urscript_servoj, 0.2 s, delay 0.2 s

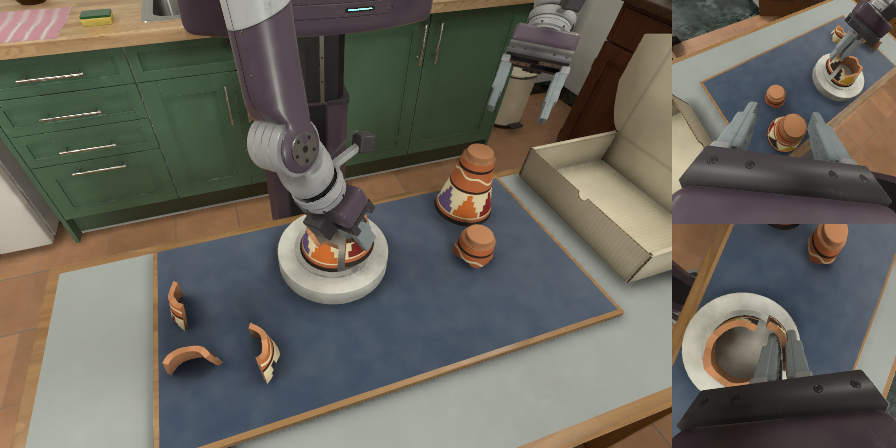R joints -14 53 36 74 67 31 1, 433 17 104, -6 47 -88, 76 60 26, 12. L joints 58 -16 96 79 -114 -52 -152, 320 299 234, 56 -45 -69, -62 -79 1, 70. Torso joints 922. Camera 824 -108 561, -68 15 -72, 20 98 1
servoj([-0.2524, 0.9170, 0.6334, 1.2929, 1.1623, 0.5409, 0.0134]) # right
rq_move(223) # right
servoj([1.0042, -0.2750, 1.6745, 1.3771, -1.9930, -0.9015, -2.6602]) # left
rq_move(66) # left
set_torso([0.922])

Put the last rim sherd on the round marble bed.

servoj([-0.2477, 0.9321, 0.6665, 1.2822, 1.1839, 0.5136, -0.0316]) # right
rq_move(255) # right
